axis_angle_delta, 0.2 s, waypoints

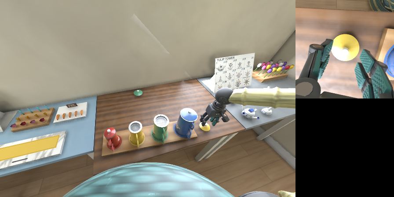R 521 -407 867, 0 0 -100, 1 100 0, 56. Base. Camera 131 -3 1488, 70 -2 -71, -3 -100 0

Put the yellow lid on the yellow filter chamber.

position: -0.2 0.0 -0.8; gripper: 3.2
base: 0.0 0.0 0.0
